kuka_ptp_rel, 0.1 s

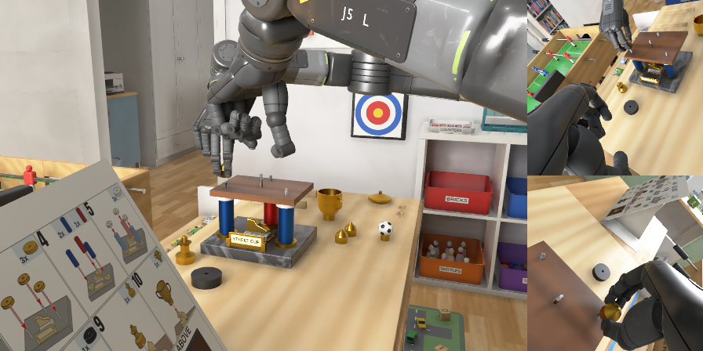R joints 104 39 -92 46 127 -82 -74, 629 -293 907, 0 0 -100, 18 98 0, 17, tips 15 31 124, 24 62 125, 7 64 125, -10 43 56, -22 42 51. L joints 105 26 -75 76 104 -72 -7, 569 25 1000, -12 -7 -99, -49 87 0, 28, tips 16 -17 107, 16 -76 108, 6 -44 74, -10 -40 66, -21 -39 60. Torso joints 189. Base. Camera 596 604 1125, -4 -97 -25, -100 5 0

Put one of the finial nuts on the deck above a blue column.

R: PTP_REL {A1 -0.14, A2 0.22, A3 0.05, A4 0.57, A5 -0.09, A6 0.31, A7 0.21}
R: GRIP(2.3)
L: GRIP(27.5)
